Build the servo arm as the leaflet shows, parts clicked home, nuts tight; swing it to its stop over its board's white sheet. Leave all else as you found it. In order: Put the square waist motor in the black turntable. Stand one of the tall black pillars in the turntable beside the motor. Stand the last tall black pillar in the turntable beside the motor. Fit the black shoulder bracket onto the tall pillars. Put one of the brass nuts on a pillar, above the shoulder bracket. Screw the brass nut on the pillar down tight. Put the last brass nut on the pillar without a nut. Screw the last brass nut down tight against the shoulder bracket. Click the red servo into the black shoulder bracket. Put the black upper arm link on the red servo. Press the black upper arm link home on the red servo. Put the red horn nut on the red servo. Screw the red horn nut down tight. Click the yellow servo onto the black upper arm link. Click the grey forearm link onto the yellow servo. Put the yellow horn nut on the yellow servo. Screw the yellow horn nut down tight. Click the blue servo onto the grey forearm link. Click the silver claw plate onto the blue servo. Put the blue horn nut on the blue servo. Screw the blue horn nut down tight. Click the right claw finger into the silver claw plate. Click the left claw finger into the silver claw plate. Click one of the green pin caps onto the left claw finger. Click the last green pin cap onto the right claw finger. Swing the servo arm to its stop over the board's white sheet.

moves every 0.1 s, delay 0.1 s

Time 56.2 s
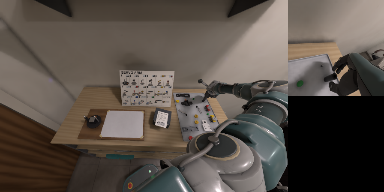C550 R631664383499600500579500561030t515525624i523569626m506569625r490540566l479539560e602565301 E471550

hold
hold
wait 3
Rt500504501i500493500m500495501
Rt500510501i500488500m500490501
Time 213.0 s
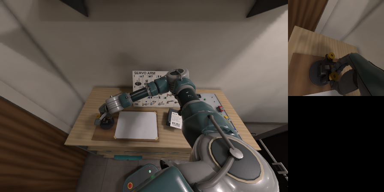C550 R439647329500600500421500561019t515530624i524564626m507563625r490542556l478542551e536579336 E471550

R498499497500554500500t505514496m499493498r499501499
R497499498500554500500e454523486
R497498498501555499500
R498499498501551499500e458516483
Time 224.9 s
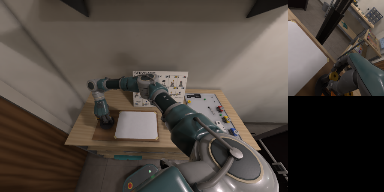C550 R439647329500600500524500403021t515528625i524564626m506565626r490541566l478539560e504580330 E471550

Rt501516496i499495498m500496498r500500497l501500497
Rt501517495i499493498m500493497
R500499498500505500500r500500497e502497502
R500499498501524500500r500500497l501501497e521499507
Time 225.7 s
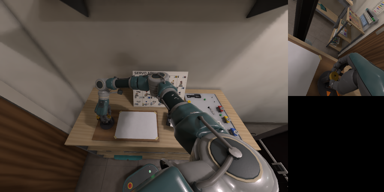C550 R439647329500600501471501404019t514531624i524563625m507565625r490541561l479540555e519581334 E471550

R500499499500549501500t503514496r500501497l500500498e541493504
R500499499500544501500
R500499499500540501500
R500500499500535500500r499501498l500501499
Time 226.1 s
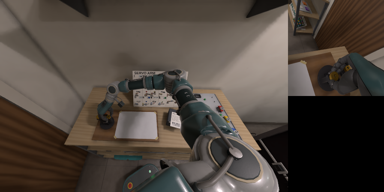C550 R439647329500600501415501448019t515531624i524563625m507565625r491541558l479540552e536578336 E471550

R500500499500532500500
R500499498500531500500
R500499498500531500500
R500500498500534500500m499492497r500501499l500501499
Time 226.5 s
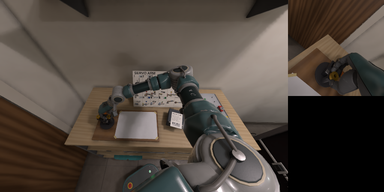C550 R439648329500600501400500495019t515531624i524563625m507565625r490542556l479541551e541574337 E471550

R499499499501538500500
R499499499501543500500
R499499499500547500500e480525493
R498499499500550500500
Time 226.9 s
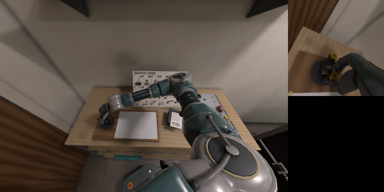C550 R439648329500600501413500550019t515531624i524563625m506565625r490543556l478542550e540584334 E471550

R498499499501552500500e461523491
R499499499501553500500
R499498499500553499500e454521485
R498498500500553499500
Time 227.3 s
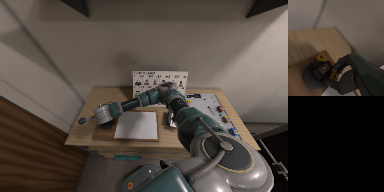C550 R439648329499600501473499596019t516530624i524563625m506564625r490543556l478542550e526595330 E471550

R499498499500548499500e460513483
R500498498500529499500
hold
hold
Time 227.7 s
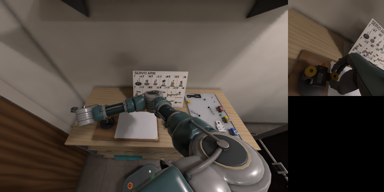C550 R440648329500600500536500593019t515530624i524563625m506564625r490543556l478542550e511601323 E471550

Rm500493498
R499498499500499500500t500507498i499497499m500497499
R499497499500497500500t499500500i499500500m500501500
R500497498501490500500t500499500i500501500
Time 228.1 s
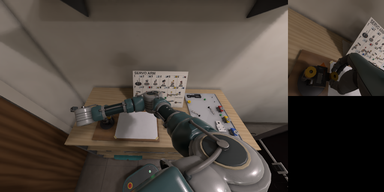C550 R439648329500600500536500593019t516530625i524563625m506565626r490543556l478542550e511601323 E471550

R500497498501480500500t500498500i500502500m500502500
R501498499500466500500t500498500i500502500m500502500e527484516
R501499499500453500500t500497500i500503500m500503500
R501500499500448500500t500496500i500504500m500503500r500499502l500499501e544477517
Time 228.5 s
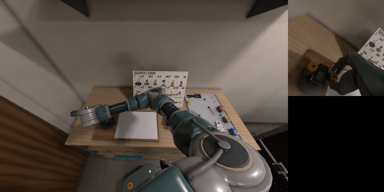C550 R439646329500600501507499600024t516528625i524566626m506567626r490543556l478542550e517597327 E471550

R501500499499447500500m500502500r500498506l501498505
R501500498499446499500t499498500r500499504l500498504e542475511
R500500498500447500500r500499507l501499506
R500500499500450501500
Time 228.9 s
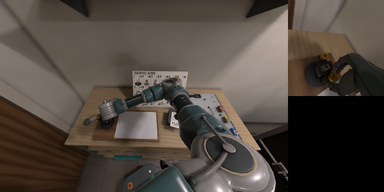C550 R439647329501600501433500575031t516524625i524570626m506570626r490541560l478540554e534587334 E471550

R501500499499454500500r500499505l501500504e513466508
R500499499499460500500r500500502l500500502
R499499501499466501500r500500502
R500500501499470501500r500500501l500500501
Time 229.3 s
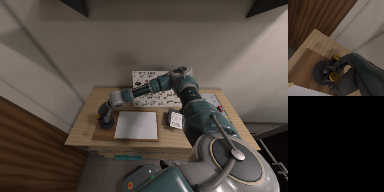C550 R439647329502600501401501515031t515524625i524570626m506570626r490540565l479539559e540574337 E471550

R500499501500471501500
R499499499500471500500
R498499498500469500500e494524496
R498500498500467500500e491535493
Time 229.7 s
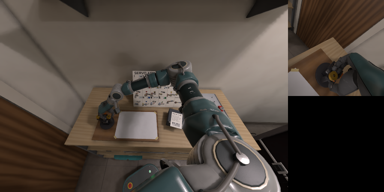C550 R439647329501600501405501470031t515524625i524570626m506570626r490540566l479539560e538570338 E471550

R500501499500460500500e479532493
R500501499500452500500
R499501498500447500500
R498501498500446499500
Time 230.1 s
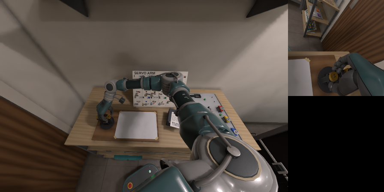C550 R439647329500600501439500421031t515524625i524570626m506570626r490540566l479539560e529582335 E471550

R499501499501446499500e444495490
R499500499501449499500e446487489
R500499499501467499500
R500499500501487499500
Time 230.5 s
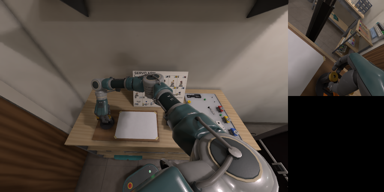C550 R439647328499600499513499401031t515524625i524570626m506570626r490540566l479539560e507581331 E471550

hold
hold
Rt500503500i500497500m501497500
Rt500506500i500494500m501494500
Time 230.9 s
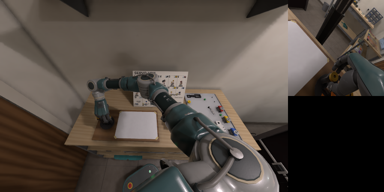C550 R439647329500600500524500403031t515524625i524570626m506570626r490540566l479539560e504580330 E471550

Rt500506500i500494500
Rt500506500i500494500m500494500
Rt500501499m499498499
Rt501506498i499497499m499496498r500500499l500500499
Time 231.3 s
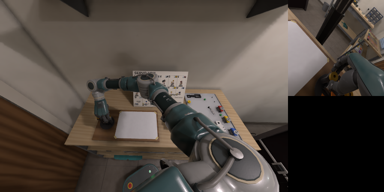C550 R439647329500600500524500403021t515529625i524564626m507565626r490540566l479539560e504580330 E471550

Rt501511496i499495498m499494497r500500497l500500497
Rt501515496i499493498m500492497l501500497
R500499499500502500500i499493498r500500497
R500500499501520500500m500492497r500500497l501501498
R500500499501541500500l501501498e537503511
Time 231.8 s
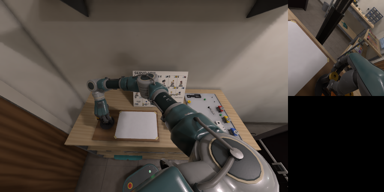C550 R439647329500600500523500403019t515530624i524563626m506565625r490540563l479539557e504580330 E471550

R501500499500551501500r500500497l500500498
R501500499500552501500r500500497l500500498e551502509
R500500499500551501500
R500500499500550501500r500501497l500501498
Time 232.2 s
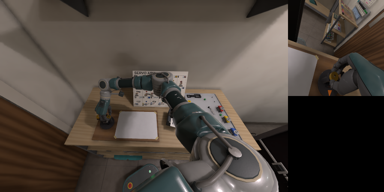C550 R439647329501600501448501414019t514531624i524563626m506565626r490540560l479540554e528581335 E471550

R500500499500546501500e534490503
R500500500500541500500
R500500499500537500500r500501498l500501498
R501500499501533500500
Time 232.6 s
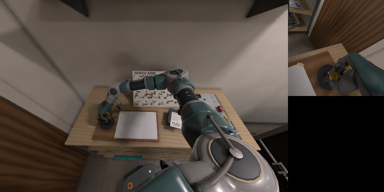C550 R439648329501600500409501458019t515531624i524563626m506565625r490541557l479541552e537577336 E471550

R501500499501531500500
R500500499500530500500i498492498r499502499
R500500498500533500500
R500500499501537500500
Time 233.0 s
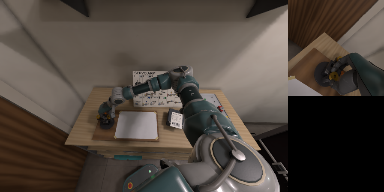C550 R439648329501600501400501505019t515531624i524563626m506565625r490542556l478542551e541575337 E471550

R500500499501542500500
R499500499501546500500e483526493
R499500499501550500500
R499499499500552501500e464524491
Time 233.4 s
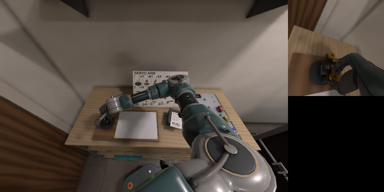C550 R439648329501600501421500562019t515531624i524563626m506565625r490543555l478542551e538586334 E471550

R499499499500553500500
R499499499501553499500
R499499499501553499500e455520482
R499499499500550500500e458513483
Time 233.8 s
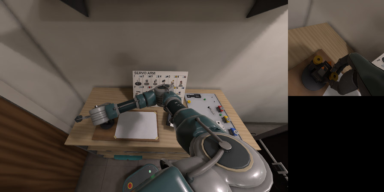C550 R439648329500600501489499599019t515530624i523562626m506564625r490543555l478542551e522597328 E471550

R499499498500532500500
R500499498500512499500
hold
hold
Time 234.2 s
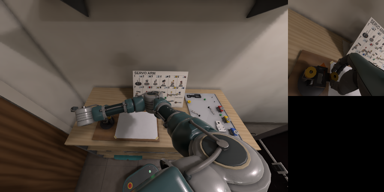C550 R440648329500600501537499593019t514530624i523562626m506564625r490543555l478542551e511601323 E471550

R500498498500499500500t501511497i499495498m500494498
R500497498500497500500t501504499i500498499m500498499
R500497498500490500500t500499500i500501500m500501500
R500497498501480500500e513489510
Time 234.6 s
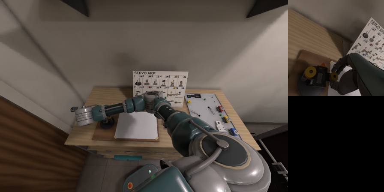C550 R440648329500600501535499594020t515530624i524563626m506565626r490543555l478542551e511601323 E471550

R500497499501466500500t499498500i500501500m500501500
R500498499500454499500t499498500i500502500m500502500
R501499499499448499500t499495500i500505500m500504500r500499501l500500501e544477517
R501500499499446500500t500496500m500503500r500498504l500499504
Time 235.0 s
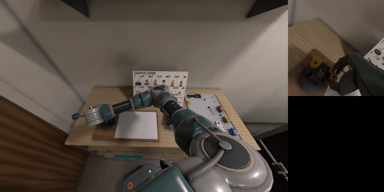C550 R439647329500600501488499599024t515527624i524565626m506567626r490543555l478542551e521595329 E471550

R501500499500446500500t501498500l501497504e543473512
R500500499500447500500r500498506l500499504
R500500499499450500500r500500504
R501500499499454501500r500500503l500500502e514469507
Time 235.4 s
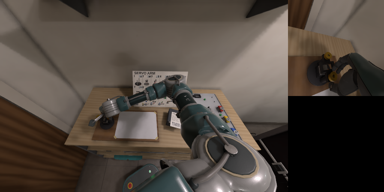C550 R439647329502600502420500560031t515524624i524570626m506569626r490541560l478539555e537584334 E471550

R501500499499460501500r500500502l501500502
R500499500499467501500r500500502
R499499501499470500500r500500502l501500502
R499499501500471500500r500500502l500500502
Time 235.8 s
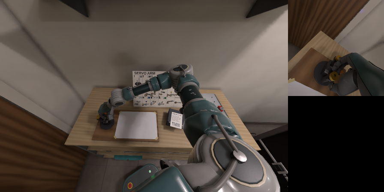C550 R440647329501600501400501503030t515524624i524570626m506569626r490541564l478540557e540572337 E471550

R499499500500471500500
R499499499500470500500e496524496
R499499498500469501500l501499501e492534494
R499501498500462500500e481532493
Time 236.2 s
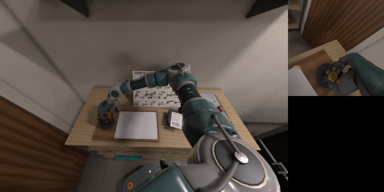C550 R439647329501600501409501459030t515524624i524570626m506569626r490541565l478540559e537573337 E471550

R499501499500452500500
R499501498500447499500
R499501498500446499500
R499501499500446499500e444495490
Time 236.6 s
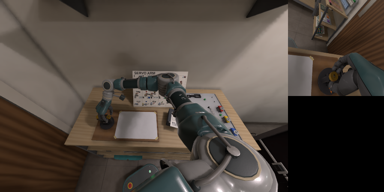C550 R439647329500600501454501411030t515524624i524570626m506569626r490541566l479539560e524583334 E471550

R499501499501448499500
R500500499501465499500e463490491
R500500500501486499500
hold
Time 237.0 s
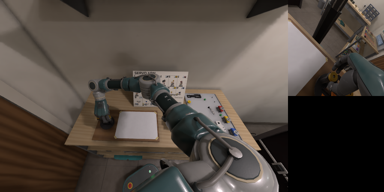C550 R440648329500600500523500403030t515524624i524570626m506569626r490541566l479539560e505580330 E471550

hold
R500499499t500502500i500496499m500497499
Rt500505500i500493499m500494499
Rt500505500
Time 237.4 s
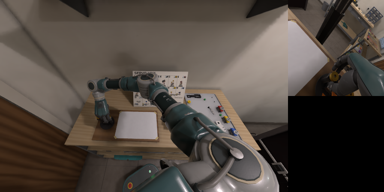C550 R439648329500600500524500403030t515525624i524569626m506569626r490541566l479539560e504580330 E471550

Rt500505500i500495500m500495500
R500500499t500504500i500501500m500501500
Rt500504499i499498499m500498499
Rt501509497i499495498m500496498r500500498l500500498
